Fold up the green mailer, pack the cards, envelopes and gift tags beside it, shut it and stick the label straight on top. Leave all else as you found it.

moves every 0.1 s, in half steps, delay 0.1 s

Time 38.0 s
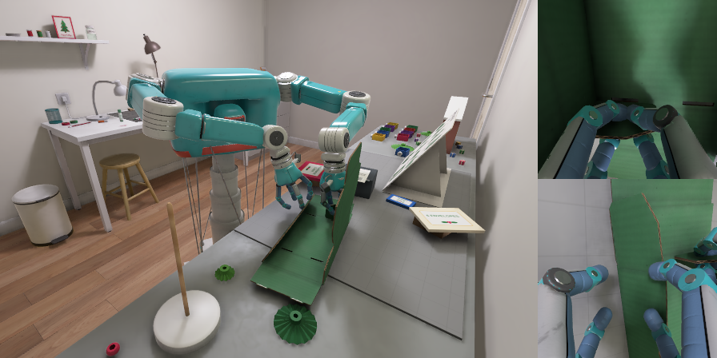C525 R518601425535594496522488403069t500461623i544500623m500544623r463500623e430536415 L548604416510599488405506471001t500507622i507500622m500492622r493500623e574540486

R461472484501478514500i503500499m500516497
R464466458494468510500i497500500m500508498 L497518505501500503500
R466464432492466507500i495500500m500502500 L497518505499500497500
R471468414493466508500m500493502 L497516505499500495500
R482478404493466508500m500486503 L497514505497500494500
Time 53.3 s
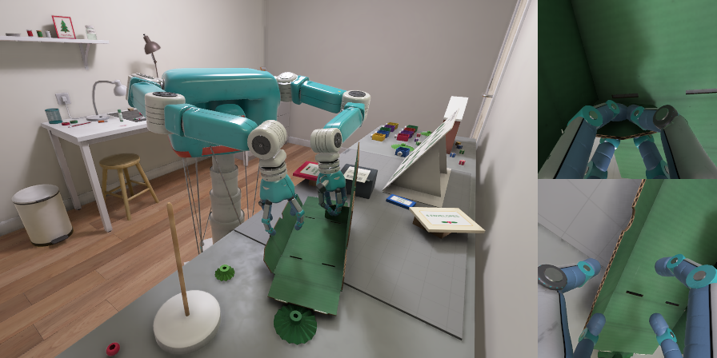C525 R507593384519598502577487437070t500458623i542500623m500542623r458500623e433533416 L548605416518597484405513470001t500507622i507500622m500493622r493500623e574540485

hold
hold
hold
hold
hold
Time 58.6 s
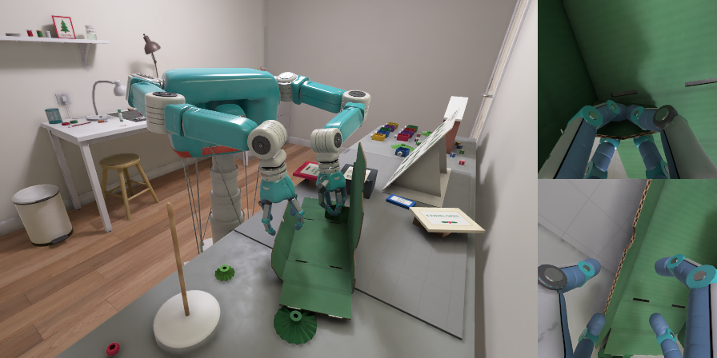C525 R507593384519598502577487437070t500458623i542500623m500542623r458500623e433533416 L547605416518597484405513470001t500507622i507500622m500493622r493500623e574540485

hold
hold
hold
hold
hold
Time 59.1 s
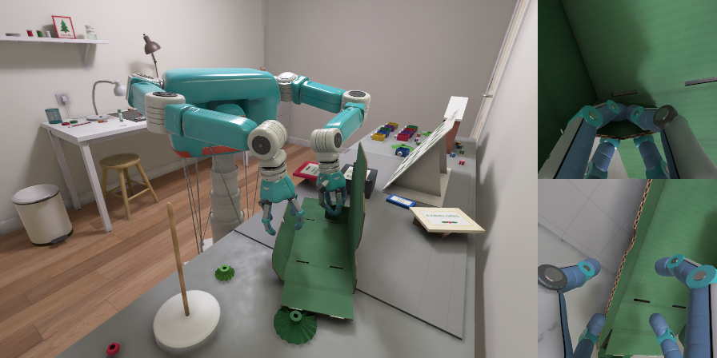C525 R507593384519598502577487437070t500458623i542500623m500542623r458500623e433533416 L548605416518597484405513470001t500507622i507500622m500493622r493500623e574540485

hold
hold
R501496519506512490500
R499496538514526480500
R497502549518530476500
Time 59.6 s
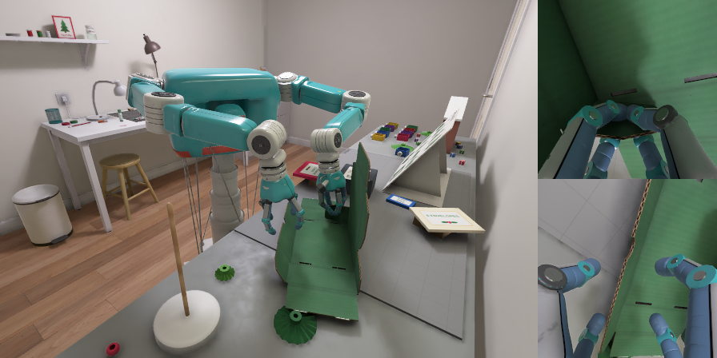C525 R508593387524597503572485432070t500458623i542500623m500542623r458500623e427534413 L548605416518597484405513470001t500507622i507500622m500493622r493500623e574540485

R503514550520530477500
R512534535518526480500
R516552512515520486500
R516552500509512492500
R508540498 L501510503502500501500
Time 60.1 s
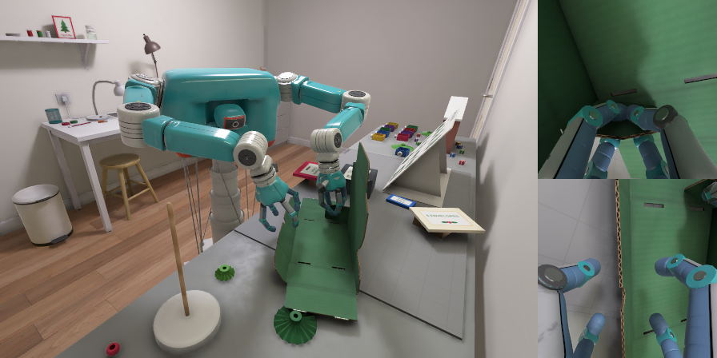C525 R510602395541590510551486415070t500458623i542500623m500542623r458500623e420543411 L548605416518597484405513470001t500507622i507500622m500493622r493500623e574540485

R486520504 L501504505506500494500
R469506510 L501498505509498489500
R475498520500508504500 L505496503507500492500
R494498531499516509500 L510496503500502500500
R507500543499524513500 L518498506496502502500
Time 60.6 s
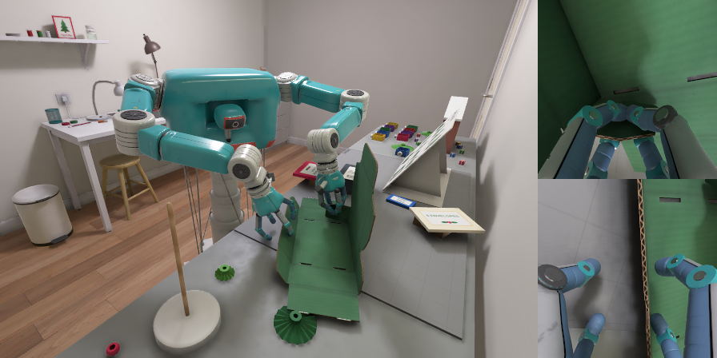C525 R507606398541591509547487413071t500458623i542500623m500542623r458500623e416543409 L548604416524597489406519471000t500506622i507500622m500492622r493500623e573539484

R511502553502528517500 L520498502494502503500
R515502555502530520500 L517498498493504505500
R517502554503532518500 L514498496491504504500
R517504554503532518500m500498500 L511500497491504504500
R515506550505532519500 L506500497490504501500
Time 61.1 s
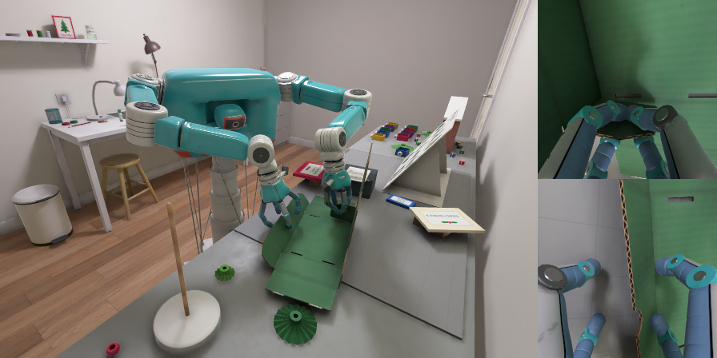C525 R510607411527596501524494403072t500458623i542500623m500544623r458500623e426538413 L552604416520597483405515473000t500506622i507500622m500493622r493500623e576539488

R514504547508532518500 L503500495490504501500
R514504547509532517500m500496500 L501500494488504500500
R511504545506530513500m500495500 L497500494487502502500
R509504544507528508500 L492498498486500504500
R503504543504526505500m500494500 L487498499485498505500
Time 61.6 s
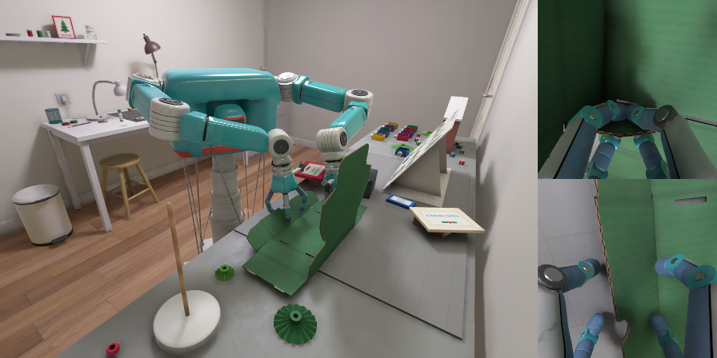C525 R513608423513599499496500400073t500458623i542500623m500544623r458500623e436537419 L552604414518595475404512476001t500507623i507500622m500493622r493500623e578539490

R497502545503524502500 L481498501485500505500
R496502546503524499500m500493501 L483498506489508503500
R497502542503524499500 L483498509495520501500
R490502533503522499500 L483498509502536501500
R482502524503520499500 L480498507507546500500
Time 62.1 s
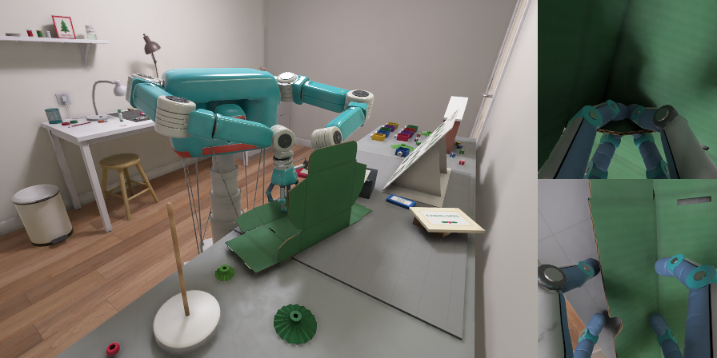C525 R513608433512599497474501403069t500458623i542500623m500541623r458500623e438536420 L547604415514594468402510485001t500507623i508500622m500493622r493500623e579540491

R475502516503518499500 L476498505509552496500
R474502513503516499500 L476498502509552496500
R478500510502514501500m500502500 L478496501508544498500
R483498509502510501500m500503500 L486498501507534500500e495490493
R493498505500506500500m500503500 L493506500506520501500
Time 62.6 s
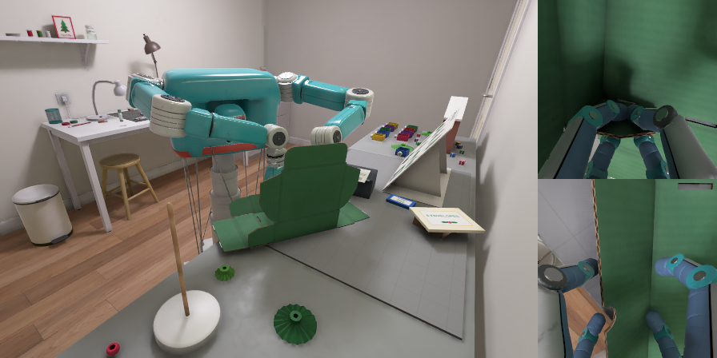C525 R508608437511599497460501408066t500458623i542500623m500537624r458500623e435536417 L542604416505596473405513530000t500507622i507500622m500493622r493500623e578537489

Rm500503500 L497514501508508502500
R500498500m500503500
L497514501
hold
L497514501502502504500
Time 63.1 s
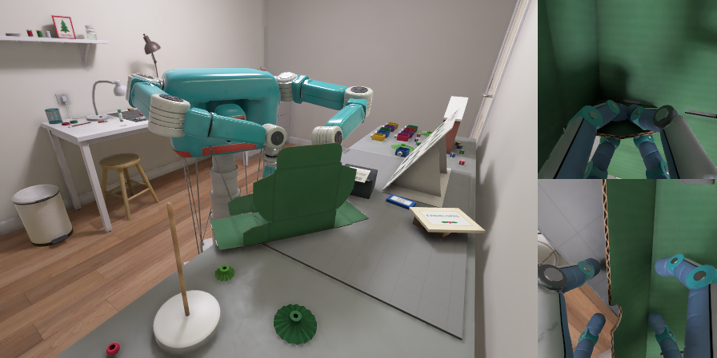C525 R507608438512599496458501409070t500458623i542500623m500541623r458500623e435536417 L541604416504597476408513536001t500507622i507500622m500493622r493500623e577537488

hold
hold
hold
R498470499
R493442496502498501500 L501514503
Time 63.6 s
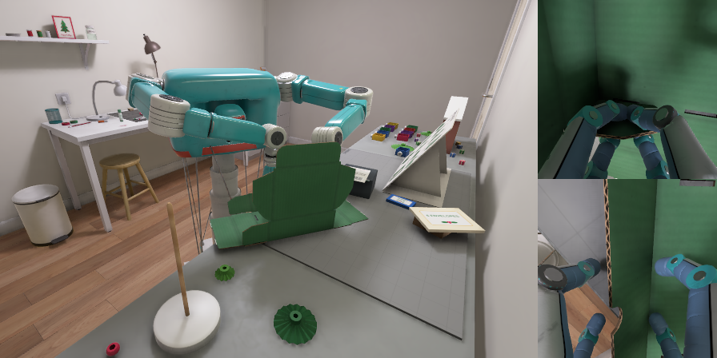C525 R507608437512599496459501409070t500458623i542500623m500541623r458500623e434534417 L541605416503597476408512537001t500507622i507500622m500493622r493500623e577537488

R477426484501484505500
R455428474501466510500
R431446460502452513500
R414470453503446515500 L499514502503498502500
R405490452504446516500
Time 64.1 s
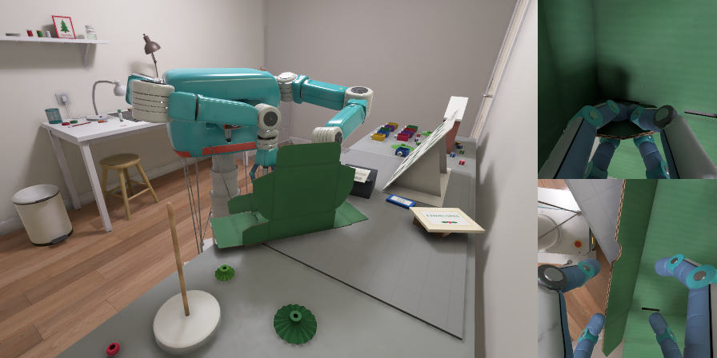C525 R495592431505600500484500401070t500458623i542500623m500541623r458500623e422525410 L541605416503597476408512537001t500507622i507500622m500493622r493500623e577537488

R406500455505444515500
R419506460508444514500 L501514503
R437504469508448514500
R466502483505468507500
R490500494501488503500
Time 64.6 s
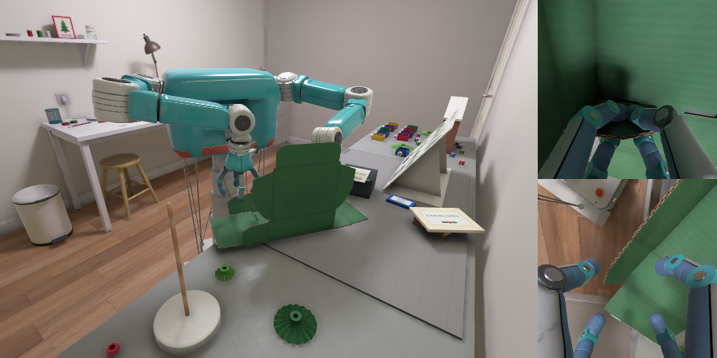C525 R474592421491600505532507405070t500458623i542500623m500541623r458500623e408525406 L541605416503597476408512537001t500507622i507500622m500493622r493500623e577537488

Li461500455
hold
hold
hold
R500524500e504510500 L502512504
